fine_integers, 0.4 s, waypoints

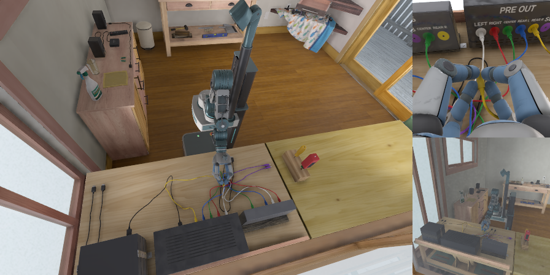R 121 624 115, 11 85 -51, 66 -45 -61, 18, tips 0 -17 156, 13 0 155, 0 20 156, -20 0 156. Base. Camera 359 965 1083, -18 -54 -82, -97 22 7
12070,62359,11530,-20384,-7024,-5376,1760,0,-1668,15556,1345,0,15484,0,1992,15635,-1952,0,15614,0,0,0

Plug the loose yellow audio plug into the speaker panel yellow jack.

12071,62345,11521,-20343,-6963,-5392,252,0,-1672,15553,1316,0,15469,0,1518,15502,-1478,0,15400,-1668,0,-12
